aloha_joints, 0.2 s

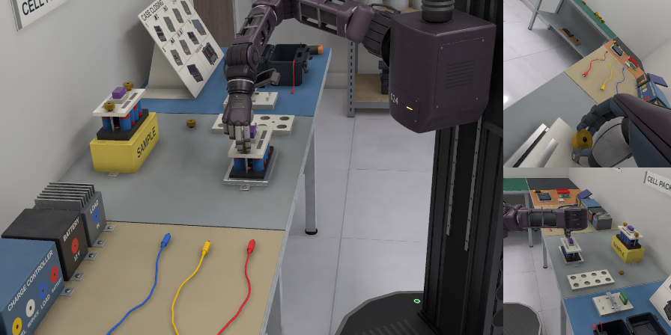R joints 115 65 -128 120 103 -37 -17, 429 -171 878, -1 0 -100, 48 88 -1, 19, tips 11 22 104, 21 53 106, 5 54 105, -8 33 51, -17 33 46. Torso joints 577. Base. Camera 867 1188 1562, -28 -84 -46, -94 34 -5
[2.015, 1.140, -2.236, 2.086, 1.794, -0.638, -0.302, 0.23, 0.011, 0.022, 0.104, 0.021, 0.053, 0.106, 0.005, 0.054, 0.105, -0.008, 0.033, 0.051, -0.017, 0.033, 0.046, 0.577, 0.000, 0.000, 0.000]

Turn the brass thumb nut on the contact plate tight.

[1.953, 1.182, -2.146, 2.236, 1.259, -0.717, 0.485, 0.05, 0.015, 0.043, 0.097, 0.018, 0.041, 0.101, 0.005, 0.044, 0.101, -0.008, 0.033, 0.050, -0.017, 0.033, 0.045, 0.577, 0.000, 0.000, 0.000]
